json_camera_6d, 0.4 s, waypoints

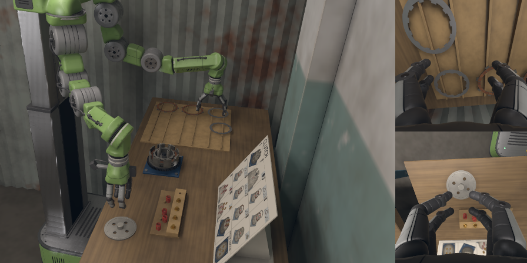R -249 218 1264, -7 86 51, 10 -50 86, 31, tips 18 -24 147, 18 23 146, -18 23 146, -18 -23 146. L 70 -111 1981, -9 86 51, -97 -19 15, 116, tips 18 66 147, 18 -66 146, -18 -66 147, -18 66 147. Base. Camera 975, 8 -86 -51
{"right": {"position": [-0.249, 0.218, 1.264], "rotation": [-0.992, -0.117, 0.051, 0.104, -0.504, 0.857], "gripper": 0.031, "thumb": [0.018, -0.024, 0.147], "index": [0.018, 0.023, 0.146], "middle": [-0.018, 0.023, 0.146], "ring": [-0.018, -0.023, 0.146]}, "left": {"position": [0.070, -0.111, 1.981], "rotation": [-0.219, 0.481, -0.849, -0.972, -0.186, 0.145], "gripper": 0.116, "thumb": [0.018, 0.066, 0.147], "index": [0.018, -0.066, 0.146], "middle": [-0.018, -0.066, 0.147], "ring": [-0.018, 0.066, 0.147]}, "base": [0.000, 0.000, 0.000]}

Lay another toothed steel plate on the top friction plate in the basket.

{"right": {"position": [-0.249, 0.218, 1.264], "rotation": [-0.992, -0.117, 0.051, 0.104, -0.504, 0.857], "gripper": 0.031, "thumb": [0.018, -0.024, 0.147], "index": [0.018, 0.023, 0.147], "middle": [-0.018, 0.023, 0.147], "ring": [-0.018, -0.023, 0.146]}, "left": {"position": [0.114, -0.138, 2.064], "rotation": [-0.243, 0.482, -0.842, -0.967, -0.194, 0.168], "gripper": 0.116, "thumb": [0.018, 0.066, 0.147], "index": [0.018, -0.066, 0.146], "middle": [-0.018, -0.066, 0.147], "ring": [-0.018, 0.066, 0.147]}, "base": [0.000, 0.000, 0.000]}
